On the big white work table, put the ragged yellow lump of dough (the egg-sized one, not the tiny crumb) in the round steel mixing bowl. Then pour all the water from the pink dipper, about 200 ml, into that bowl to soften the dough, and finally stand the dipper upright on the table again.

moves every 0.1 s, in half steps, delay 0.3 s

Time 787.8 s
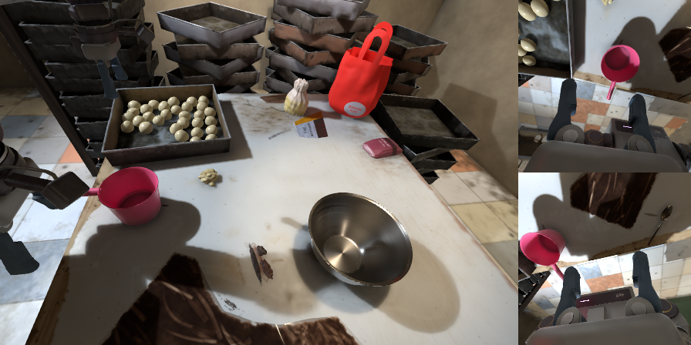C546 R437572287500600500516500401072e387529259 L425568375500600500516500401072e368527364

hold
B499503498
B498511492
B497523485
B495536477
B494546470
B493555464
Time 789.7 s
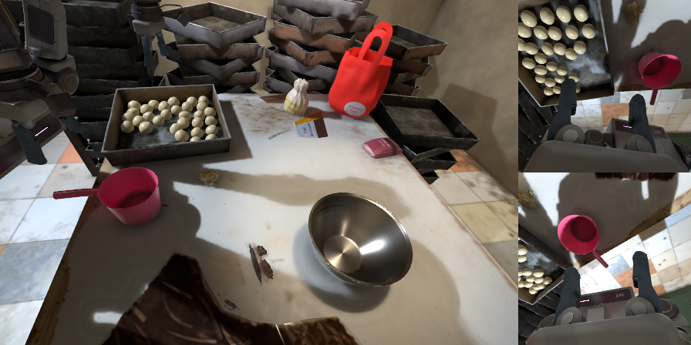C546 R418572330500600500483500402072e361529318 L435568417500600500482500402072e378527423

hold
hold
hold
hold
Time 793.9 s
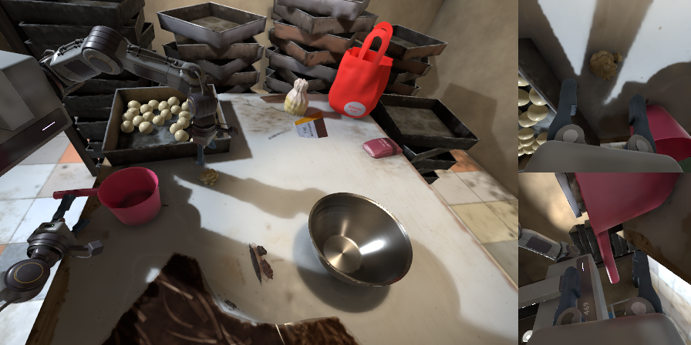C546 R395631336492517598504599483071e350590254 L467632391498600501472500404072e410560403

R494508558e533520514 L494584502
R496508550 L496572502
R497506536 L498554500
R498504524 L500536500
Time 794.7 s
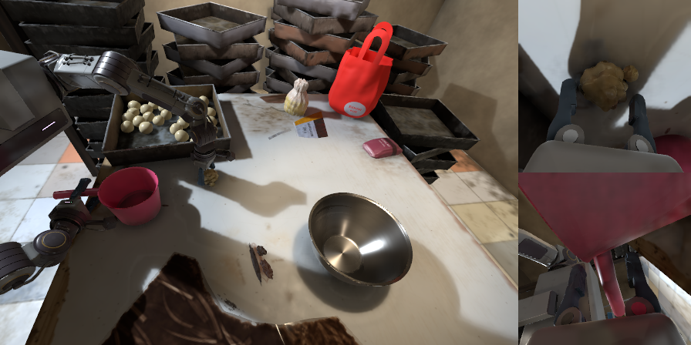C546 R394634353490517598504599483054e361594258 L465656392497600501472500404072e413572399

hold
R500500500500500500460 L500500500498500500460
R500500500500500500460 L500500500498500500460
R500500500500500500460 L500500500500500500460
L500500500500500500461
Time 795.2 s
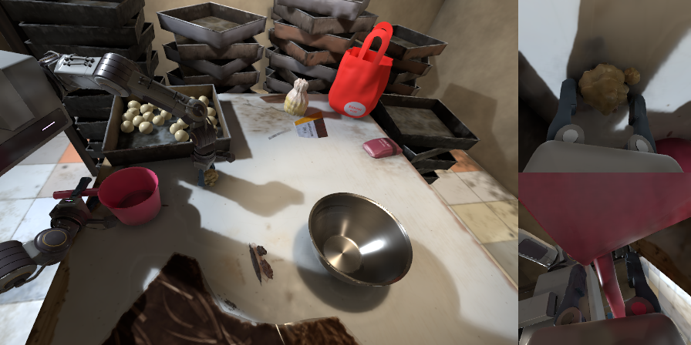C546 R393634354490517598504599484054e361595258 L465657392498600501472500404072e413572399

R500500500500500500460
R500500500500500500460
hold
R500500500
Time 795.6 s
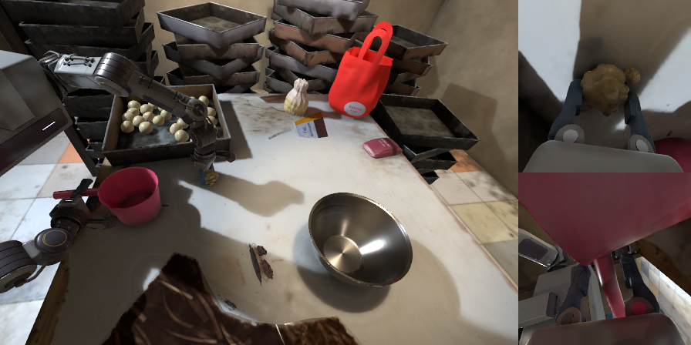C546 R393634354490517598504599484037e361595258 L465657392498600500472500404051e413572399

hold
hold
R500496500 L500496500
R500478500 L500476500
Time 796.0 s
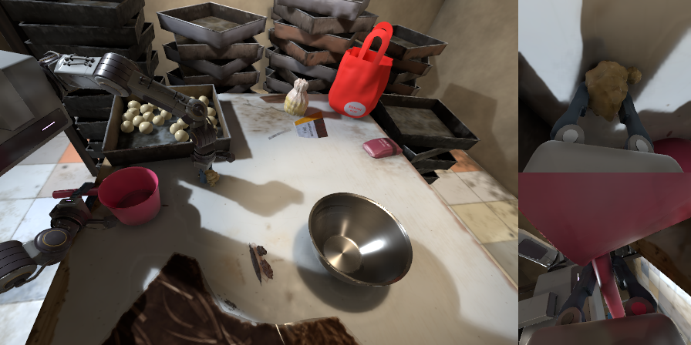C546 R393634354490517598504599483017e361595258 L465657392498600500472499404033e413572399

R500452500 L500452498
R502420500 L500416496500496500500
R502394500 L500390494500492500500
R502378498 L501370490500484498500
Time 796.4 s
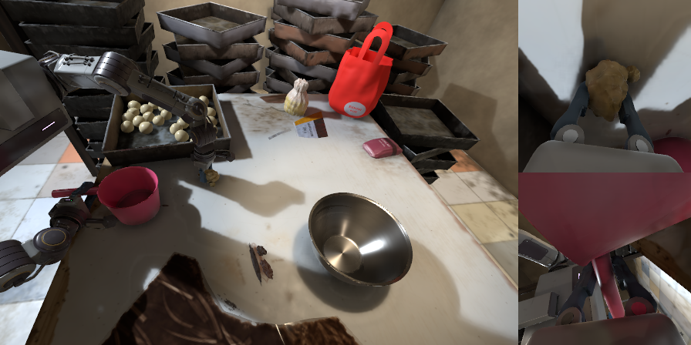C546 R393632354490517598503599483017e361594258 L465655392498600500472499404032e413572399

R504372498502502498500 L499366484500476498500e477436516
R504376498502504496500 L499372480500470498500
R504386498502506496500 L500386478500468498500
R502412500 L499412482500472498500
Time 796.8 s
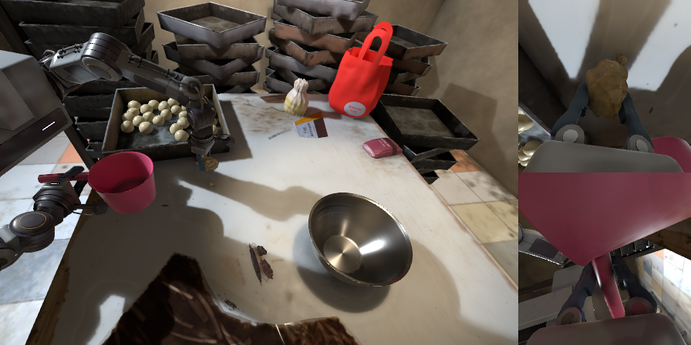C546 R394615354490518598503598482017e358588256 L465638391499600500477500403032e410562400

R502440500 L499440488500480500500
R502468500 L498468494
hold
hold
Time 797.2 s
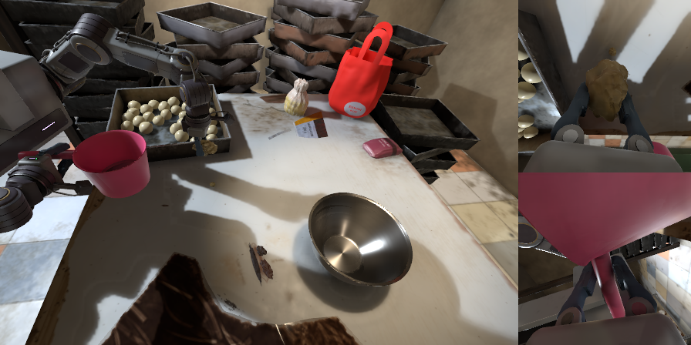C546 R394598353493518598503598482016e353582255 L465620388500600500494500400032e406553403

hold
hold
hold
hold
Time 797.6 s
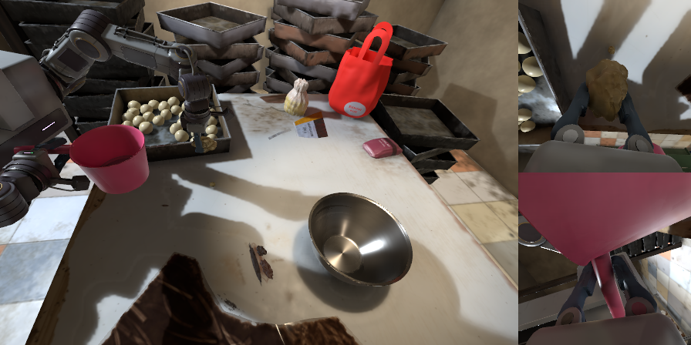C546 R394595353493517598503599483016e353581255 L464617387500600500497500400031e405552404

B503502498
B509506493
B516511487
B523516481
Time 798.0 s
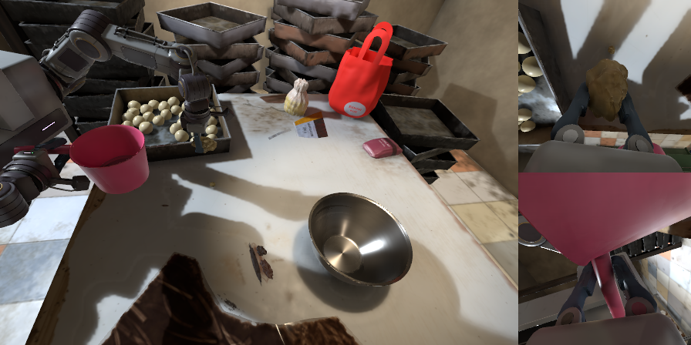C546 R394595353493517598503599483016e353581255 L464617387500600500497500400031e406552404

B530521476
B536525472
B541529467
B546532463
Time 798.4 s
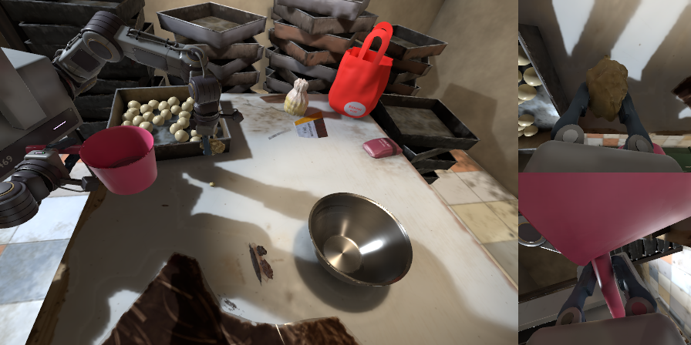C546 R401595354497517598502599483016e355581257 L473617385500600500493500400031e413552405

B551535459
R502498500 B555537457
B558539454
B561540452
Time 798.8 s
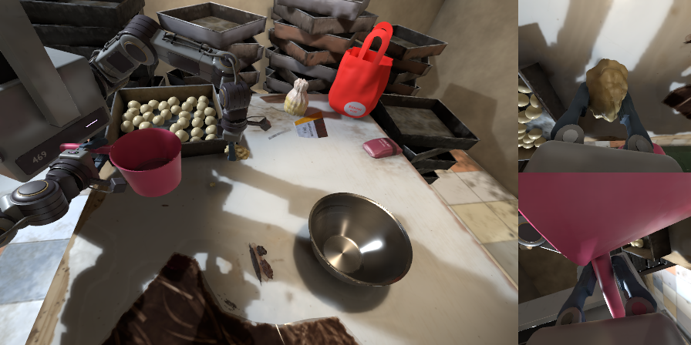C546 R419595356506517598500599483016e363581263 L493617380500600500483500401031e434552405

B563541451
B563542451
B563542450
B562541451
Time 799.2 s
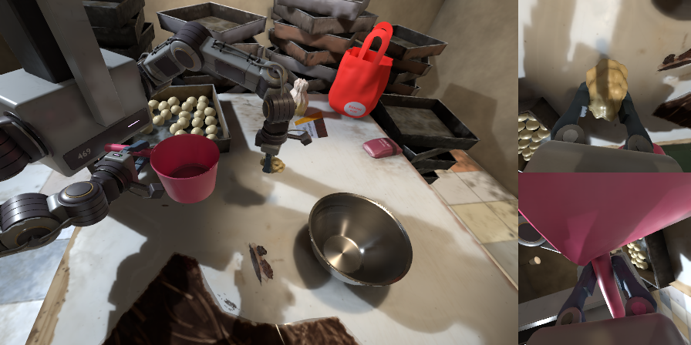C546 R443595355519517597498599483016e375581271 L519617369500600500471500404031e463552402

L500500498 B561540452
B558539454
B555537456
B551534460
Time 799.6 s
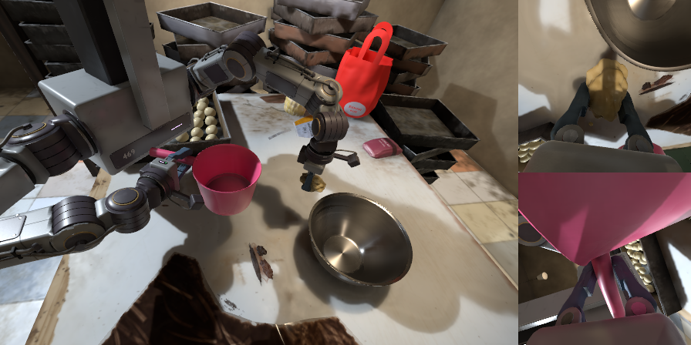C546 R468595351533517593496599483016e389581277 L546617354500600500457500410031e495552395

L498500500498500500500 B546531463
B541528467
B536525471
B530521476
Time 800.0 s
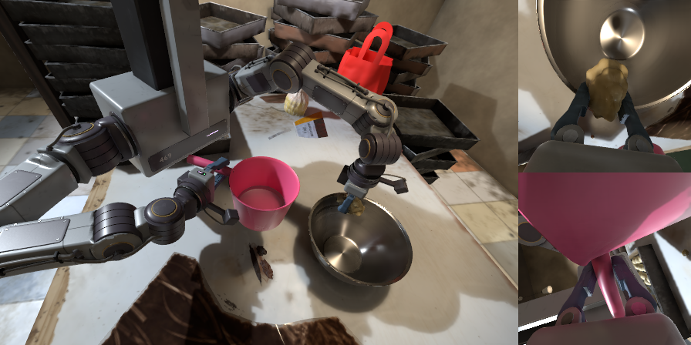C546 R489595345544517588494599484016e402581281 L567617338500600500447500415031e522552384

B523517482
B516512487
B509507492
hold
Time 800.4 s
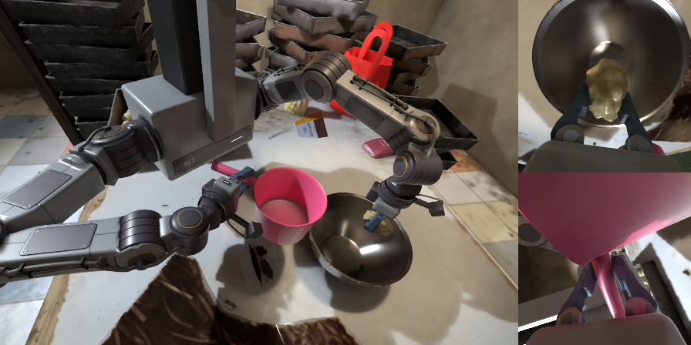C546 R503595339550517585493599485016e411581282 L579617326500600499440499420031e539552375

hold
hold
hold
hold
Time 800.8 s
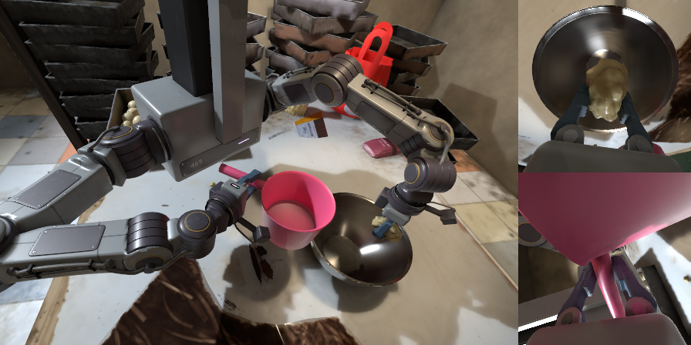C546 R506595338552517584492599485016e414581283 L582617323500600499439499421031e544552372

R500498500500500500500 L486514501500502500500
L472534502
L468564502
L476590502500502498500
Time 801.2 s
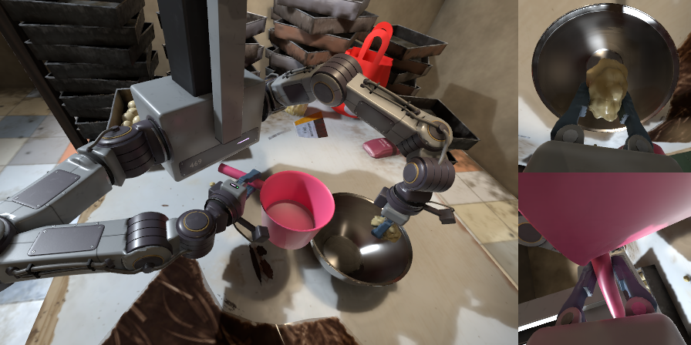C546 R505595338552517584492599485016e414581283 L582617324500600499439499421031e544552372

L488608501
L496616502e500544472
L498612500500500500500e513542481
L500604500e521540487
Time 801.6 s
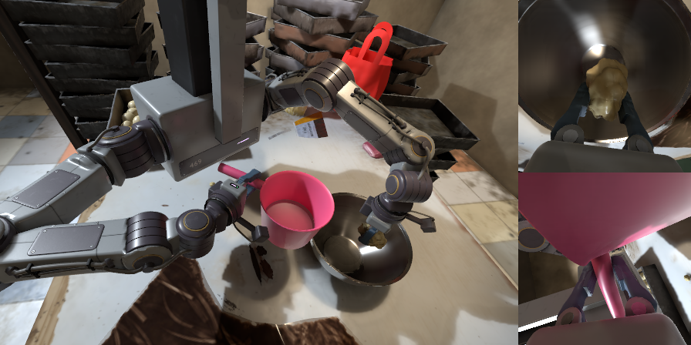C546 R505595338552517584492599485016e414581283 L577628324500600500438500422031e539553369

L500588500e521538489
L500572500e519532493
L500552500e514524495
L500536500e510516497
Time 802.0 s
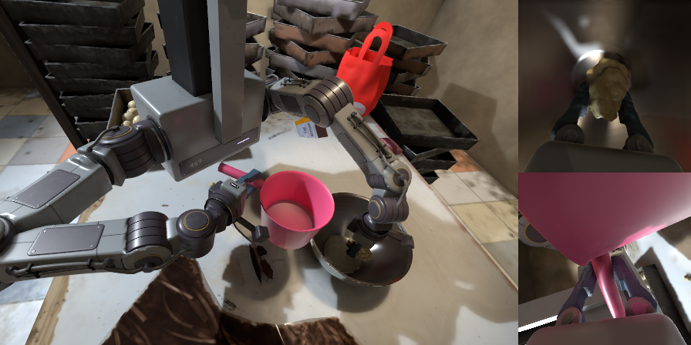C546 R505595338552517584492599485016e414581283 L577647324500600500438500422031e541560365

L500520500e504508498
hold
hold
hold
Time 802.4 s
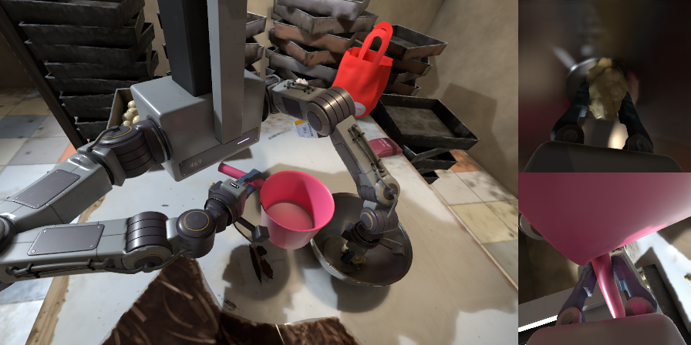C546 R505595338552517584492599485016e414581283 L577655324500600500437500422031e543565364

hold
L502500500500500500531
hold
hold
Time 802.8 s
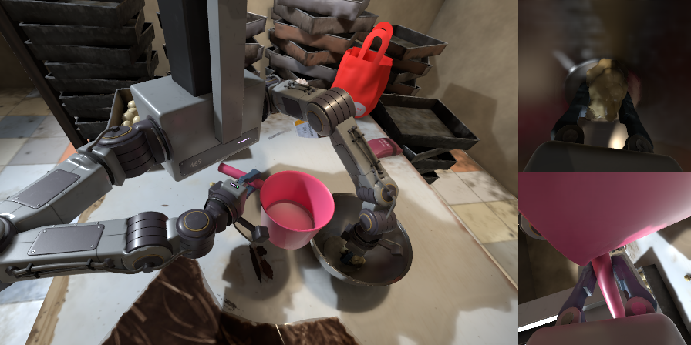C546 R505595338552517584492599485016e414581283 L577656324500600500438500422031e543566364

hold
hold
hold
hold
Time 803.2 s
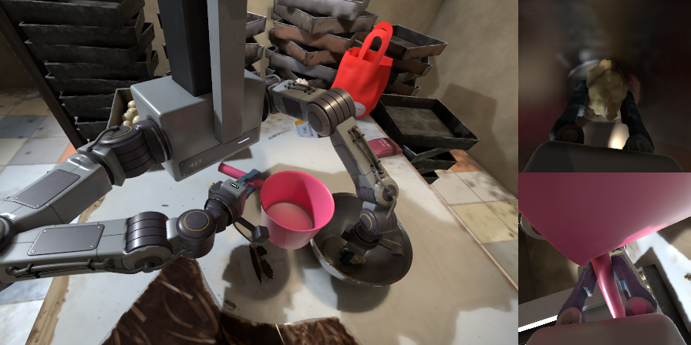C546 R505595338552517584492599485016e414581283 L577656324500600500438500422041e544566364

hold
L500488498
L500470498
L500440498
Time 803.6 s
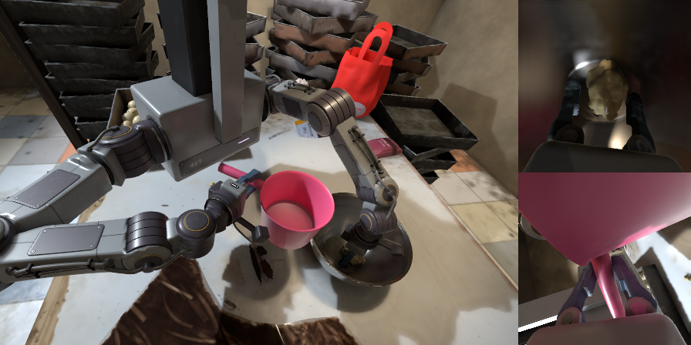C546 R505595338552517584492599485016e414581283 L577656324500600500438500422062e544566364

L500412500
L500388500
L500376500502500500500
L504370502
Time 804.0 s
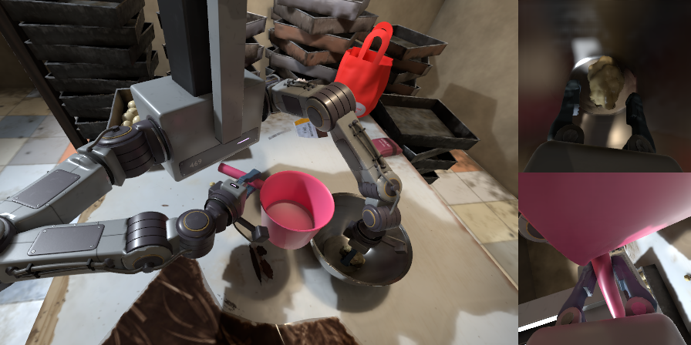C546 R505595338552517584492599485016e414581283 L577650324500600500438500422062e543563365

L511370509
R510496507500502500500 L528380524
R527488518504506506500 L553398542
R554478536509510515500 L574418560
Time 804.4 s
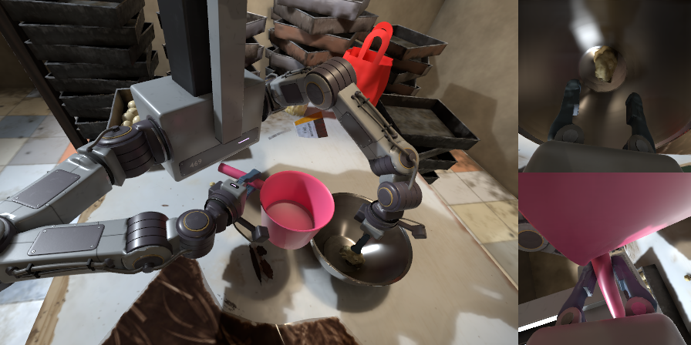C546 R505595338552517584492599485016e414581283 L577630324500600500438500422062e540552370

R580468554516516523500 L589434571
R597462567520520530500 L591448573
R607458576522524532500 L585458568
R607456574524524534500 L568468557
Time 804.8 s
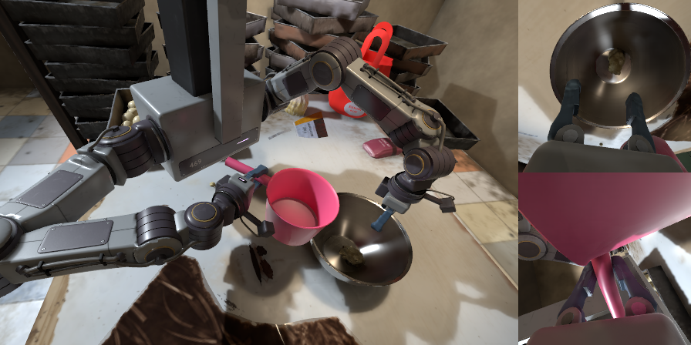C546 R510593341554518582485598488016e418580282 L585613331500600500437500422062e543545377

R603454568526522534500e621466517 L547476540
R589456551526520534500 L528486524
R570460531524514532500
R549464510522510530500
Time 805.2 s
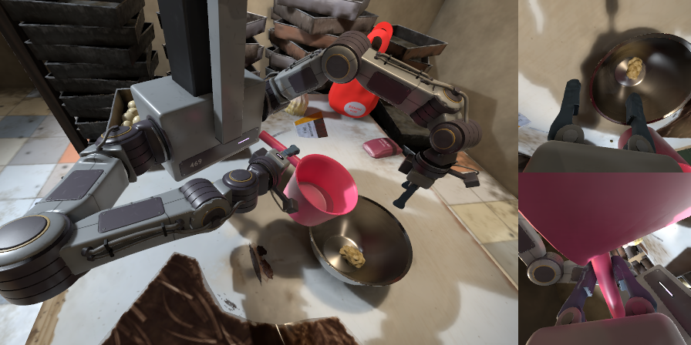C546 R528587354560519578465594503016e438573281 L599606342500600500437500422062e550544384

R534470495522506528500
R529474484522502528500
R528478478524502528500
R530480476524500528500
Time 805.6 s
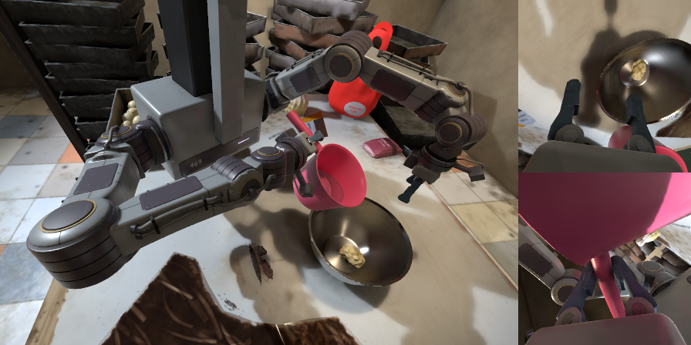C546 R539580359561521576448583519016e452569284 L601605344500600500438500422062e552544386

R528482476522500526500
R530486476522500526500
R532490472522502528500
R534494472522502528500
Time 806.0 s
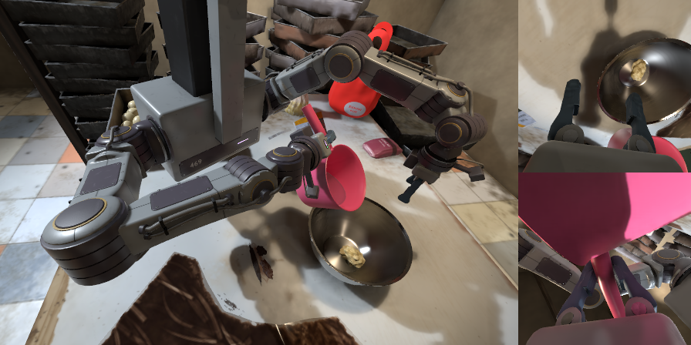C546 R544577356558520579435570530016e455569285 L601605344500600500438500422062e552544386

R534496474520500526500
R532500474520500524500
R534502472520500524500
R534506472520502524500
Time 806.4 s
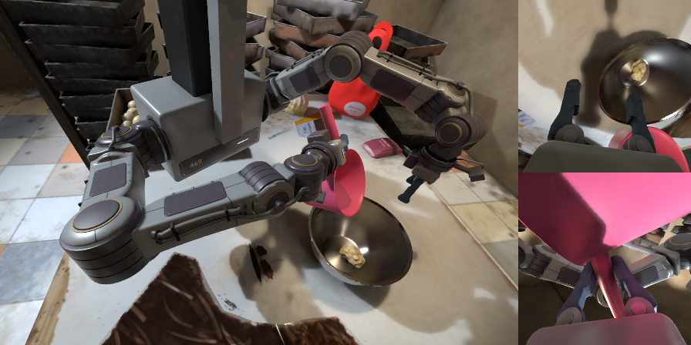C546 R549575351555519581425553538016e459571286 L601605344500600500438500422062e552544386

R534508472520502524500
R534508472518502523500
R536508471520500524500
R538506471520500524500
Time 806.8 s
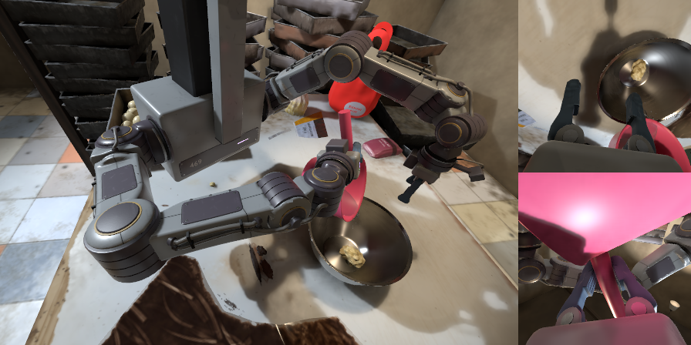C546 R554576347552517584418537544016e464573288 L601605344500600500438500422062e552544386

R538506471520500524500
R538506471520500526500
R541504467520502526500
R545504463524502530500
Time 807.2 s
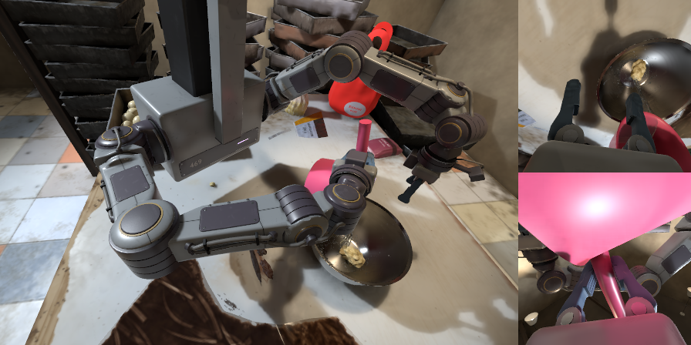C546 R560577342550515586414520547016e469576290 L601605344500600500438500422062e552544386

R551502460526502530500
R549502461524500530500
R542502469520500526500
R530502478515502519500
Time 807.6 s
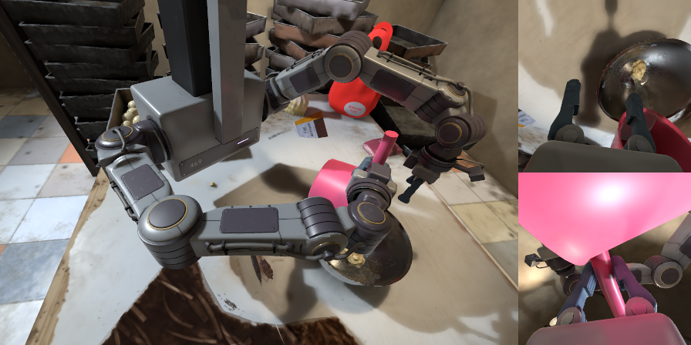C546 R567578336548512587412499548016e475578294 L601605344500600500438500422062e552544386

R519502485511502513500
L500500500
R504500496
hold
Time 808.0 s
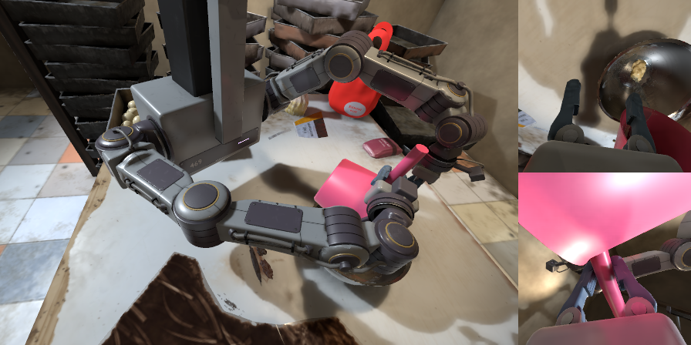C546 R574578331546508588414482547016e485579303 L601605344500600500438500422062e552544386

R502500500500500502500
hold
hold
hold
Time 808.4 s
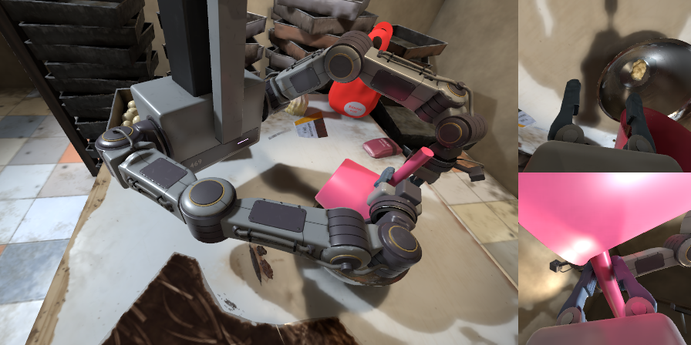C546 R575578331546508588414479547016e486580305 L601605344500600500438500422062e552544386

hold
R498498500
R492498505496500496500
R483496513493500489500
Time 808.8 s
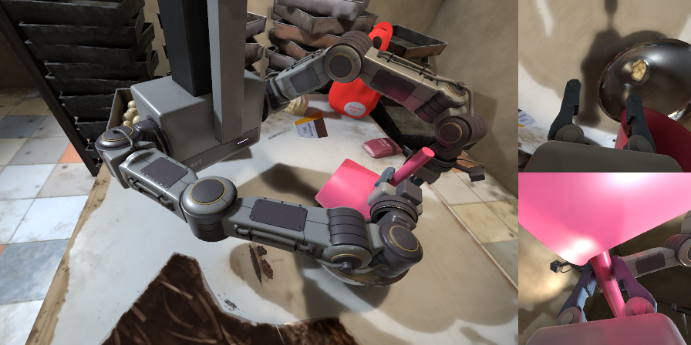C546 R575578331546508588414479547016e487579306 L601605344500600500438500422062e552544386

R468494524485500481500
R455490535478500472500
R445488542472500466500
R441484546471500464500
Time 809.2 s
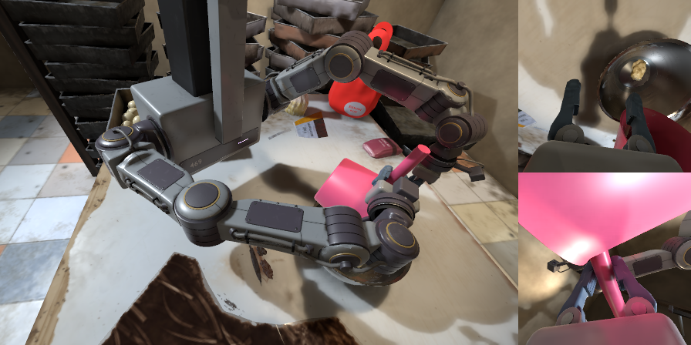C546 R573578332547509588414483547016e485579303 L601605344500600500438500422062e552544386

R441480546471498462500
R442476546469498462500
R443476544471498462500
R441476542471496462500
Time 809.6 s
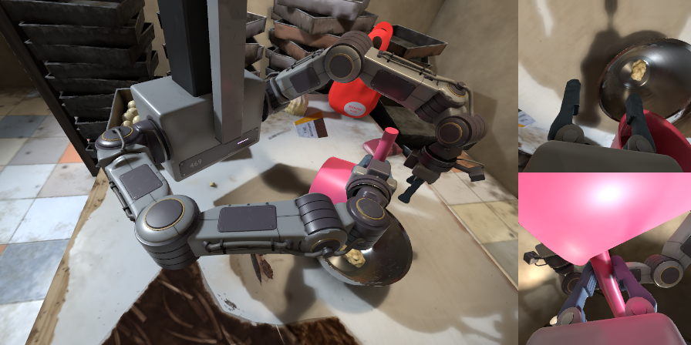C546 R565576339549513586413507549016e475578294 L601605344500600500438500422062e552544386

R437482538475492460500
R434488531477488460500
R432498525483482459500
R430506519485478459500e459518479
